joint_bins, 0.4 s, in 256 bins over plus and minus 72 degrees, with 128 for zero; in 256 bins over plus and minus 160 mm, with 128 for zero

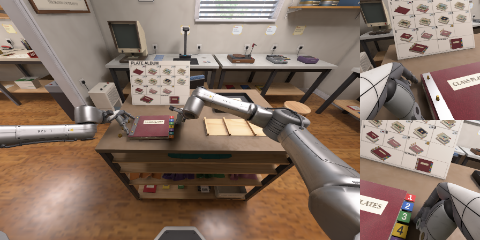R joints 67 36 -61 93 -133 69 -95, 662 20 13, -1 36 -93, 99 -14 -7, 0, tips 22 48 87, 19 50 134, 7 47 80, -11 44 72. L joints 64 81 -92 114 35 -21 102, 646 291 19, 4 -49 -87, -100 -8 0, 74, tips 9 10 133, 16 -112 134, 7 -47 80, -11 -43 71. Torso joints 690. Base. Head 0 42. Camera 139 2 515, 74 0 -67, 0 -100 0

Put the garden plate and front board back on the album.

129 129 129 129 129 129 128 0 128 128 128 128 129 128 128 128 128 128 128 128 130 129 127 129 129 128 128 181 128 128 128 128 128 128 128 128 128 128 128 128 129 128 128 128 128 128
